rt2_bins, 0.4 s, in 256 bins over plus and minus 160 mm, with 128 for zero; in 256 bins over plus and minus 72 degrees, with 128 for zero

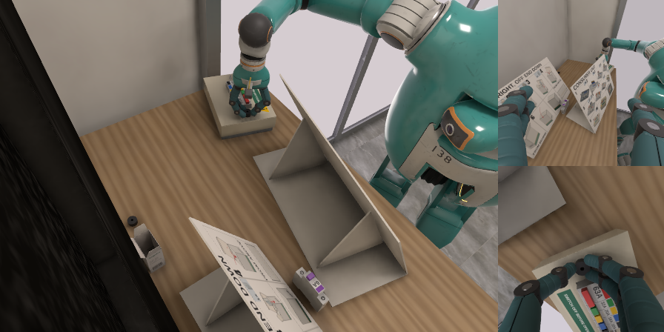R 200 -507 80, 1 0 -100, 51 -86 0, 10, tips 0 -15 144, 12 12 146, -12 13 146. L 452 117 413, -9 -91 -40, -100 10 0, 126, tips 0 75 145, 12 -74 147, -12 -74 147. Base. Camera 818 -150 739, -55 -30 -78, -55 83 7

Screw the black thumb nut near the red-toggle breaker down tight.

0 128 128 129 128 128 124 234 128 113 135 128 140 133 128 140 133 128 128 128 128 128 128 0 128 128 128 128 128 128 128 128 128 128 128 128
